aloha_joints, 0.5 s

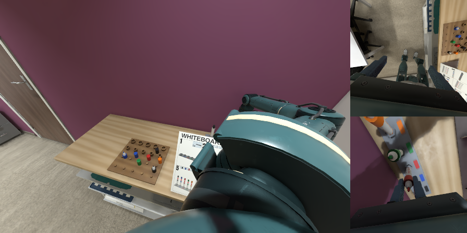R joints 106 117 -117 68 89 -75 122, 110 -740 135, 1 0 -100, -18 98 0, 24. L joints 125 38 -98 106 -60 97 -113, 393 140 443, 0 0 -100, 0 -100 0, 110. Torso joints 488. Base. Head -52 36. Camera 83 -69 631, 50 -64 -59, -79 -62 0
[2.179, 0.672, -1.703, 1.843, -1.048, 1.685, -1.970, 1.00, 1.842, 2.050, -2.042, 1.181, 1.548, -1.308, 2.124, 0.22, 0.488, 0.000, 0.000, 0.000, -0.907, 0.629]

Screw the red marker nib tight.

[2.179, 0.672, -1.703, 1.843, -1.048, 1.686, -1.970, 1.00, 1.842, 2.051, -2.045, 1.181, 1.548, -1.306, 2.125, 0.31, 0.488, 0.000, 0.000, 0.000, -0.907, 0.629]
